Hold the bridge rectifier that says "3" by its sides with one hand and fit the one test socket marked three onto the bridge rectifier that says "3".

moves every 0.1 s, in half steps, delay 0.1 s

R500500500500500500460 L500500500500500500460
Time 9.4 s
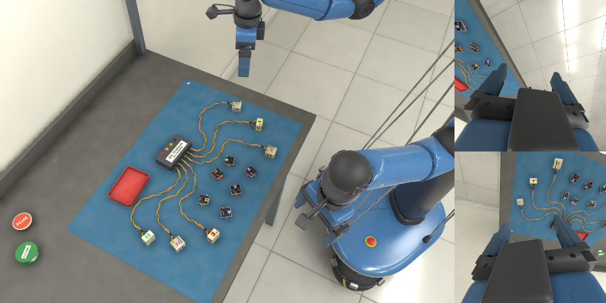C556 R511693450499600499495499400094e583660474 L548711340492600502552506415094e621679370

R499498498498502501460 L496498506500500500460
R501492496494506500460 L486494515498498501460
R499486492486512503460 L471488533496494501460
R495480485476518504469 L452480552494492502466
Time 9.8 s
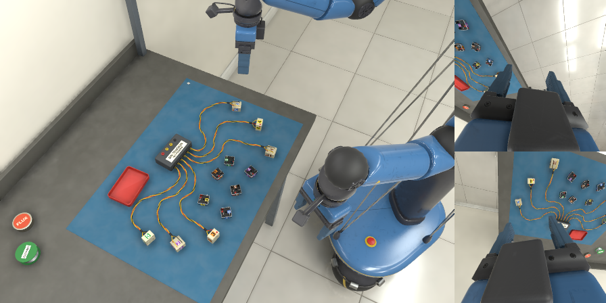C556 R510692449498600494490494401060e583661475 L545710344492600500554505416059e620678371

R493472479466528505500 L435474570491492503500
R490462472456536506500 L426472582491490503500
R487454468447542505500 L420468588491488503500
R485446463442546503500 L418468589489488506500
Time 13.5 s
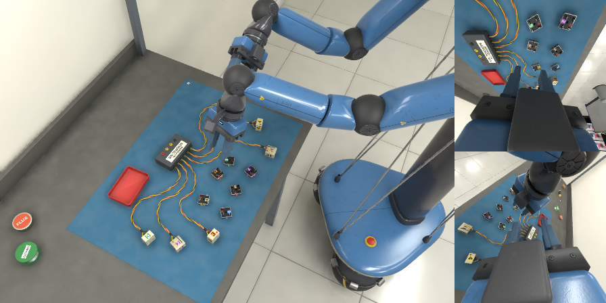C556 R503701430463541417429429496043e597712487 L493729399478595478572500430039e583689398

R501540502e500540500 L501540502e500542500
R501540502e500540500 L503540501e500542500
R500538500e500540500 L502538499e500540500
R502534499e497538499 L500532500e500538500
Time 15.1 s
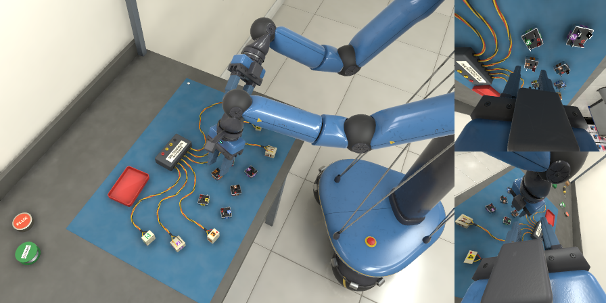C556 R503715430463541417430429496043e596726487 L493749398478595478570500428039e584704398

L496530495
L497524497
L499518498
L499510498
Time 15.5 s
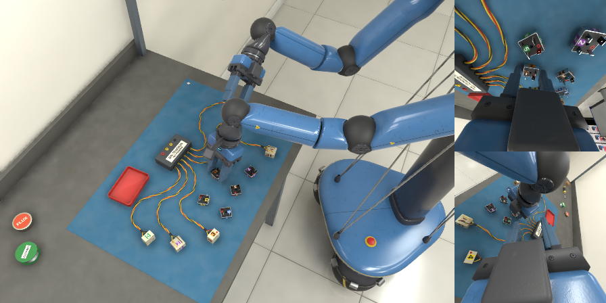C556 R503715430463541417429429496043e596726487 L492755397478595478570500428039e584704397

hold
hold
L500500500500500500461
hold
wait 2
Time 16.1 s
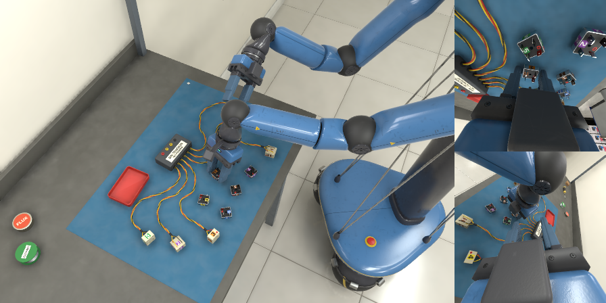C556 R503715430463541417430429496043e596726487 L492755397478595479570500428038e584704397

hold
hold
L500498500
L500486500
L500472500
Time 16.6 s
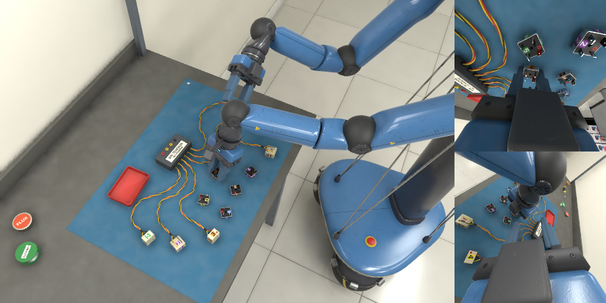C556 R503715430463541417430429496043e596726487 L492755397478595478570500428028e584703397

L503452503506494500500
L506436506518484496500
L508444512537464490500
R499500498 L511462520554446484500
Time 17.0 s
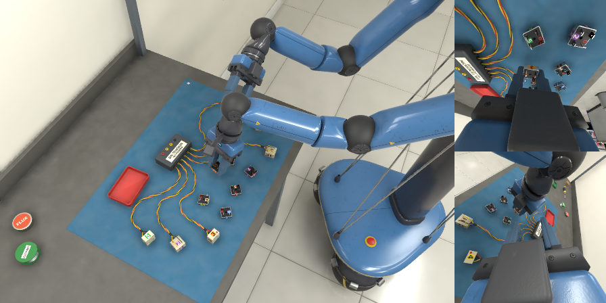C556 R503715430463541417430429496043e596726487 L492744398481597486576506435028e581700395

R498502494 L514472523562438477500
R497504492 L515472525565436474500
R496504489 L515468525565436468500
R495506485 L512466523565438461500
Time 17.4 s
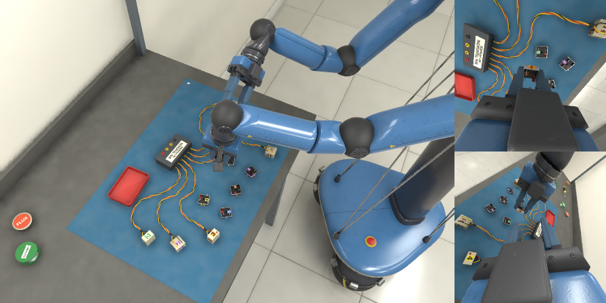C556 R503715429463541417429429496043e596725487 L495737403495596527598510482028e576694385

R494508481 L512464523564438457500
R491510480 L512462523563442454500
R491510480 L511462521561448448500
R491510480 L509462520558452447500
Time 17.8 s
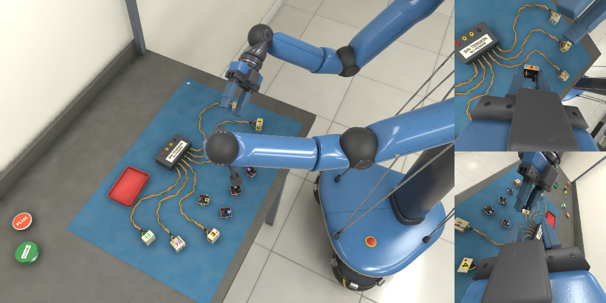C556 R501717425463541417429429496043e595725485 L498729409502573568594475524028e576692376

R492508484 L508468516550462454500
R494506487 L506474511540470463500
R497502492 L503480508530480475500
R501502496 L502490506518488485500
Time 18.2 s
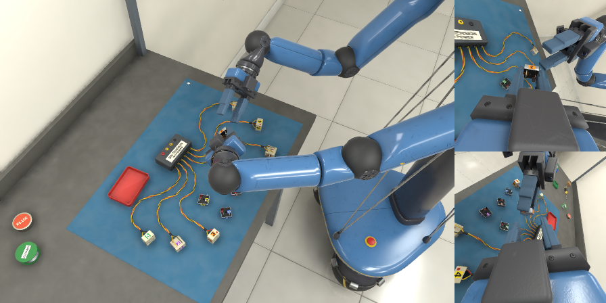C556 R499719421463541417430429496043e594724484 L499723412500545589571437531028e578695372

L501496504508494493500
R500500500 L500498500
hold
hold
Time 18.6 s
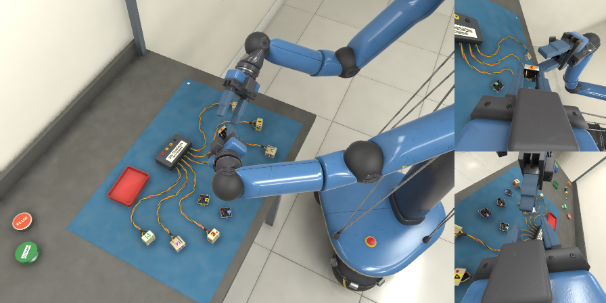C556 R499719421463541417430429496043e594724483 L499722412498539592567432530028e579696372

hold
R497504491
R493510479
R489510474
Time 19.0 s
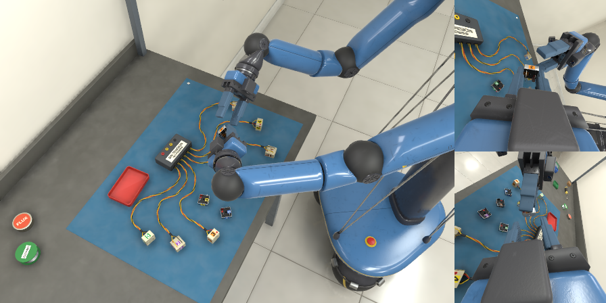C556 R498721418463541417429429496043e594723482 L499722412498540592567432530028e579696372

R490510476
R490510478501500502500
R492508484
R497504491
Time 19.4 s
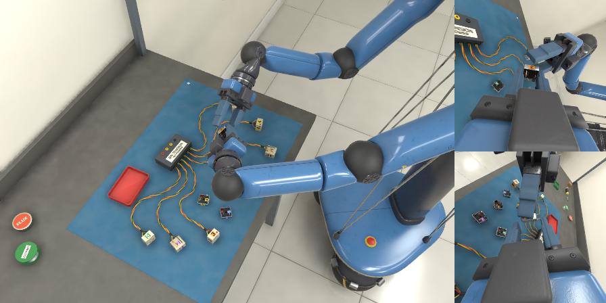C556 R496723413463541417430429496043e592722480 L499722412498540592567432530028e579696372

hold
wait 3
R501498502500500500460
R500498500500500500460
R500500500500500500460
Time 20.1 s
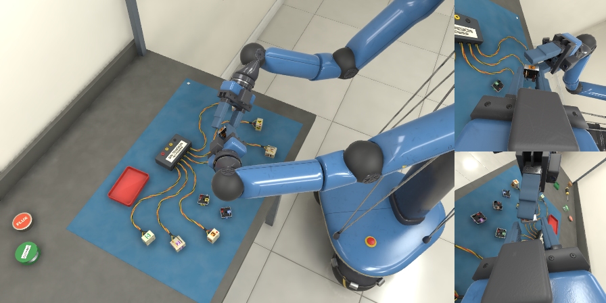C556 R496723413463541417430429496043e592722480 L499722412498540592567432530028e579696372

hold
R500500500500500500467
hold
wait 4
L503498501500500500514
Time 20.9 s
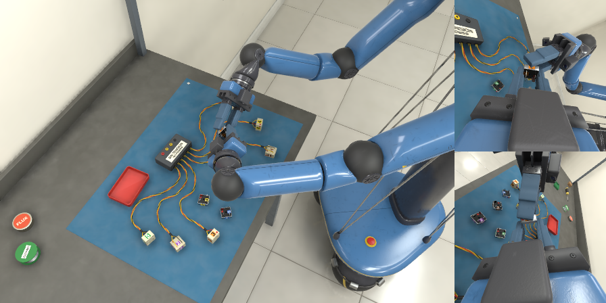C556 R496723413463541417430429496028e592722480 L499722412498540592567432530028e579696372

hold
hold
R500500500
hold
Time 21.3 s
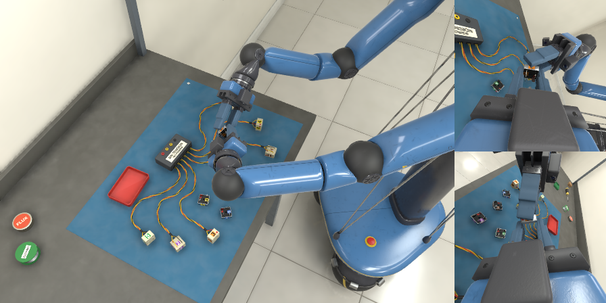C556 R496723413463541417430429496028e592722480 L499722412498540592567432530042e579696372

L500500500
L501498496
L501494489
L501490477
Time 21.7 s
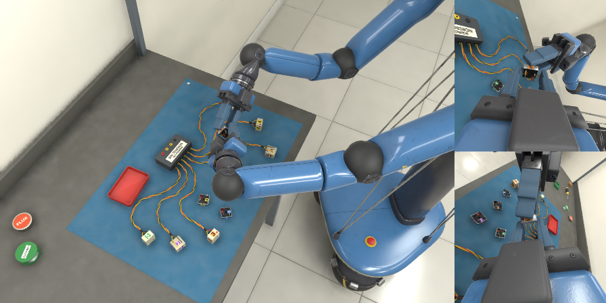C556 R496723413463542417430429496028e592722480 L499721411499540592567432530042e579696372

L500484462
L499488446492498501500
L494502432482496504500
R499496498499504492500 L490518421471494508500
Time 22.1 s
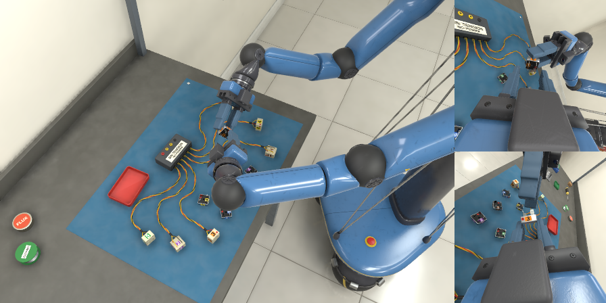C556 R496723413463541417430429496028e592722480 L498720399496545589567435536042e578693367

R496494495500510481500 L486534414461492509500
R490490491500516468500 L482542409453490511500
R487488485500522456500 L481544407451490512500
R485486480500530443500 L483544405451490510500
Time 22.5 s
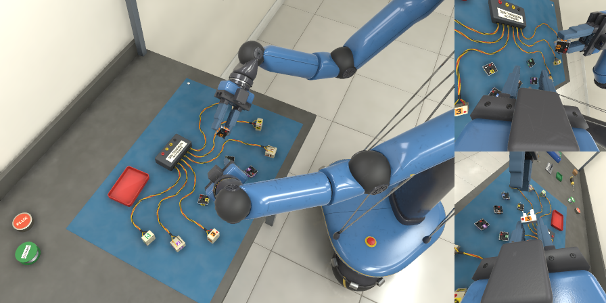C556 R494721411464550421415448505028e588718477 L495728379486571569568457559042e579693362

R480482479501540434500 L483544405450492508500
R480480479503546434500 L483540411453492510500
R480480479502552436500 L486534420456494508500
R481480481502552442500 L488528432464494506500
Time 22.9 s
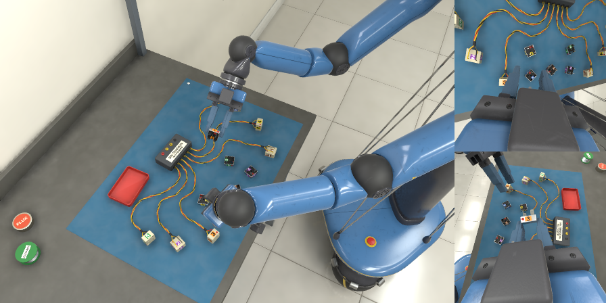C556 R489718406469568433407493537028e578707470 L491737359478589539567485573042e580694361

R484482484504544454500 L491522448472496505500
R490486489502534468500 L494516462479498505500
R494492494502522480500 L496510476486498503500
R497496497501512489500 L499504490492498501500
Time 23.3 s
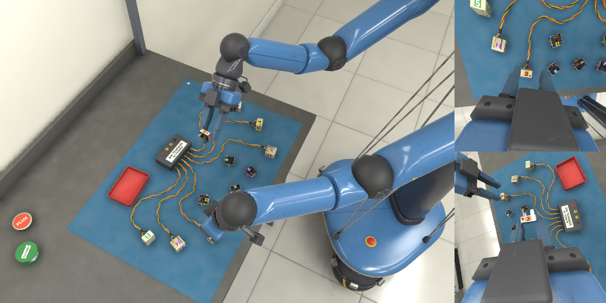C556 R487715403471577443422516560028e573697465 L490741350475594524565499576042e580694361

L499500498
L500500500
hold
hold
L500510500
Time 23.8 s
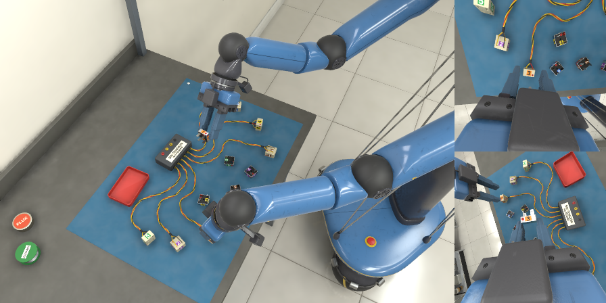C556 R486715403472577443423517562028e573697464 L490741350474594522565500576042e580694361

L499522503
L497530505500498500500
L495534504
L497534503
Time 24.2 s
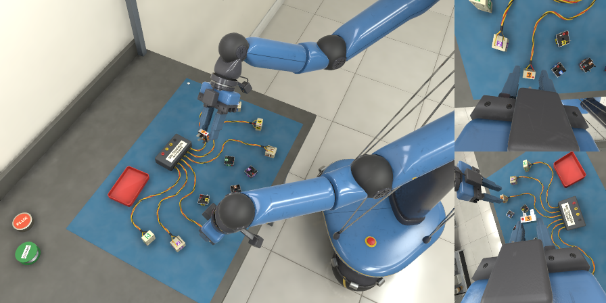C556 R486715403472577443423517562028e573697464 L489747350474594522564500577042e580694362

L495528504
L495522504
L497516503
L499508503
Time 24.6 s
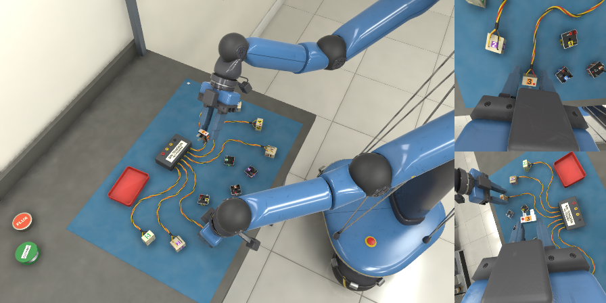C556 R486715403472577443423517562028e573697464 L488753351474594522564500577042e579693362

hold
hold
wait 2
L502500499500500500460
L502500499500500500460
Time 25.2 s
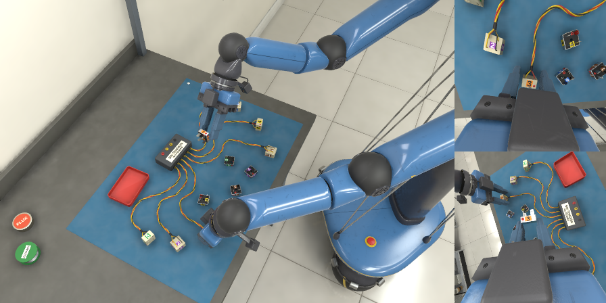C556 R486715403472577443423517562028e573697464 L488754351474594522564500577042e579693362

L500498500500500500460
L501498502
hold
L500500500500500500467
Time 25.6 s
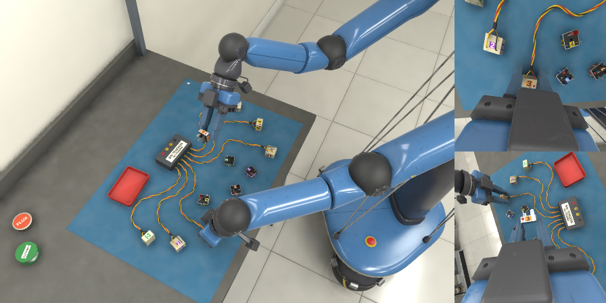C556 R486715403472577443423517562028e573697464 L488754351474594522564500577029e579693362

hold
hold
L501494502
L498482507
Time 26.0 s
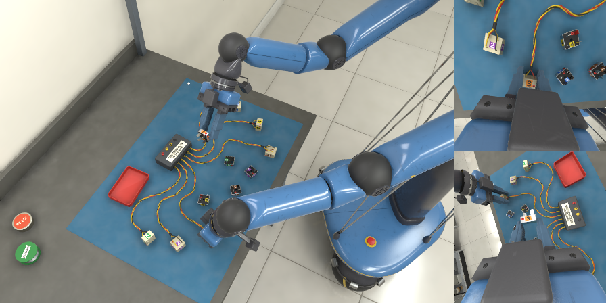C556 R486715403472577443423517562028e573697464 L488753351474594522564500577029e579693362

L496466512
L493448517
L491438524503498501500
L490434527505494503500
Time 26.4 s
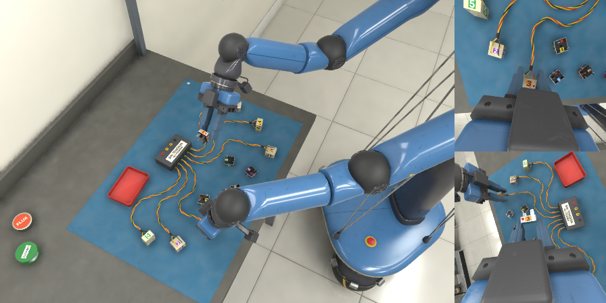C556 R486715403472577443423517562028e573697464 L486743355473594522564500577029e579693364

L487440530513480508500
L481446538526462514500
R499500498 L477456544538448519500
R499502496 L472466543550438523500
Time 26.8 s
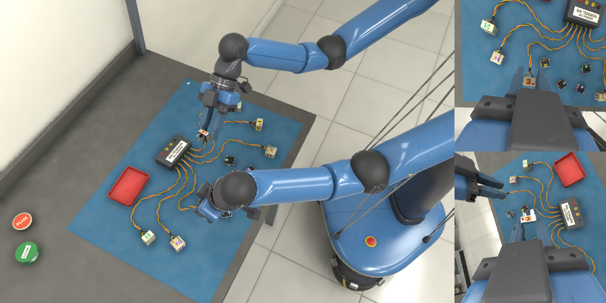C556 R486715403472577443423517562028e573697464 L482731363458586529541490590029e582699366

R499502496 L474472541556436523500
R498502494 L479474537558442521500
R496502495 L480476534558448516500
R496504495 L479476532562452515500
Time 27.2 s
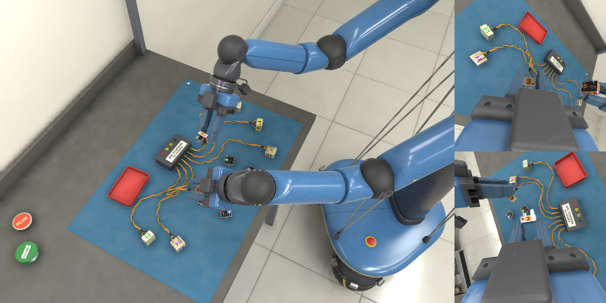C556 R486716402472577443423517562028e572696464 L477725372431563536503453588029e591711369

R496506493 L480474534568454515500
R496504493 L482472534577456514500
R498504494 L482472534578460514500
R499504496 L483474531576464512500
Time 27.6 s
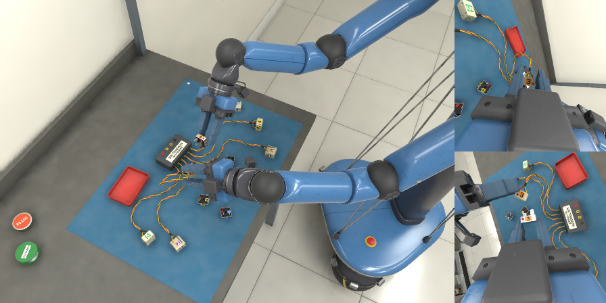C556 R485717400472577443423517562028e572695463 L472719379413533537486413547029e599719374

R499502496 L493480530562472509500
R497502497 L507486534544480506500
L516490535525488504500
L518496528
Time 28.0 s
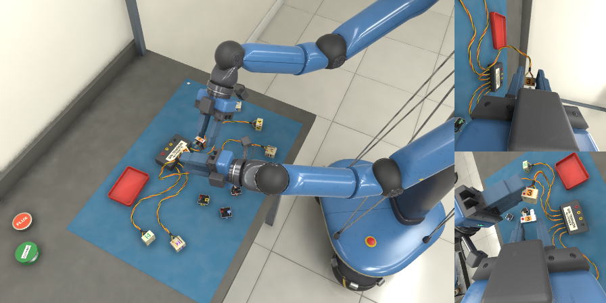C556 R484718400472577443423517562028e572694463 L473716386406517531486402511029e605724379

R502498499 L515498518
hold
R499500498
hold
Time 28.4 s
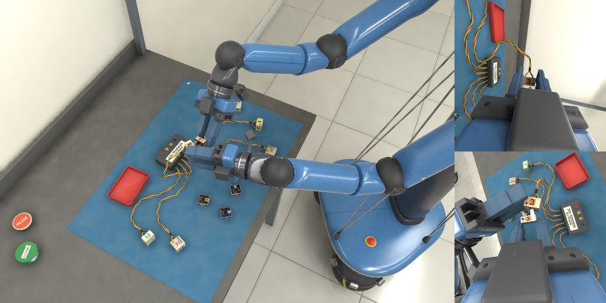C556 R484718399472577443423517562028e572694462 L474715389406516531486401511029e606725380

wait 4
R501498502
hold
R503498501
hold
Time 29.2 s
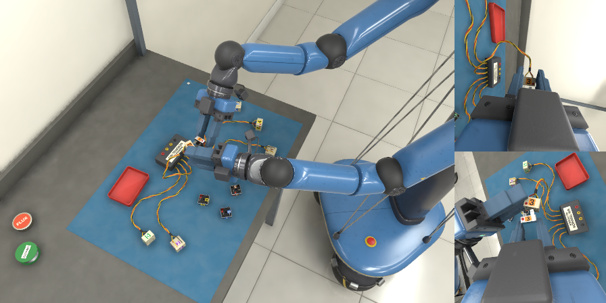C556 R484718400472577443423517562028e572694463 L474716388406516531486402511029e606725380

hold
hold
R500500500 L493500492
L485500480
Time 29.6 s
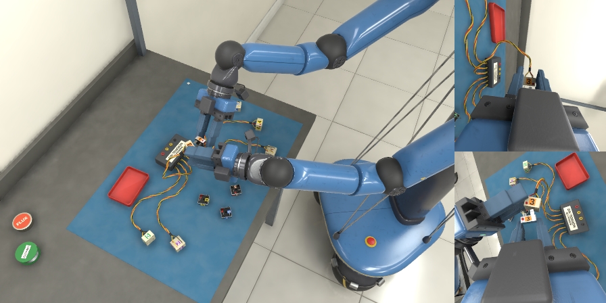C556 R484718400472577443423517562028e572694463 L474716388406516531486402511029e606725380

L482506464489504499500
L483514455472510499500
L499526454449516498500
L517536456429522496500
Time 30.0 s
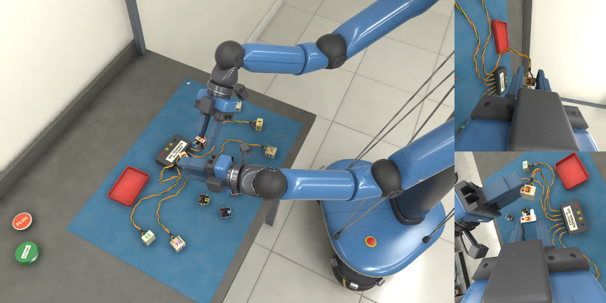C556 R484718400472577443423517562028e572694463 L471719379409524533487406533029e601721375

L528540457420528495500
L528540459420532495500
L526542459426534493500
L526542459430536492500
